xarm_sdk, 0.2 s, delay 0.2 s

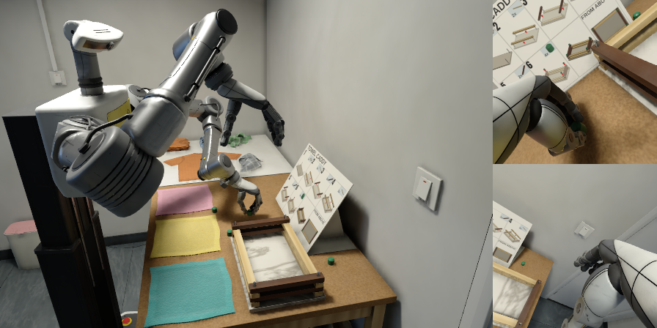R 499 -259 515, 0 0 -100, 100 0 0, 104, tips 9 -10 133, 25 112 135, 7 113 135, -11 113 131. L 511 192 54, 0 0 -100, -100 -9 0, 15, tips 16 -35 134, 25 -65 135, 6 -67 136, -11 -61 131. Base. Camera 465 -1010 771, 3 92 -39, 100 -4 -2
right.set_servo_cartesian([498.9, -259.2, 515.0, -179.9, -0.1, 90.1])
right.set_gripper_position(850)
right.move_thumb(8.8, -10.0, 133.1)
right.move_index(24.9, 112.2, 134.9)
right.move_middle(6.5, 112.7, 135.3)
right.move_ring(-11.4, 113.1, 131.3)
left.set_servo_cartesian([510.6, 191.9, 53.6, -179.9, -0.2, -84.9])
left.set_gripper_position(121)
left.move_thumb(16.0, -34.7, 133.9)
left.move_index(24.7, -64.5, 134.9)
left.move_middle(6.1, -66.7, 135.6)
left.move_ring(-10.9, -61.1, 130.8)
base.move(0.0, 0.0, 0.0)

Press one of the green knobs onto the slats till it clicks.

right.set_servo_cartesian([498.7, -258.9, 515.3, -179.9, 0.0, 90.0])
left.set_servo_cartesian([521.3, 182.3, 119.0, -180.0, -0.1, -84.9])
left.set_gripper_position(0)
left.move_thumb(15.0, -42.1, 132.0)
left.move_index(23.9, -60.4, 134.1)
left.move_middle(6.1, -62.8, 134.3)
left.move_ring(-10.9, -61.2, 130.8)
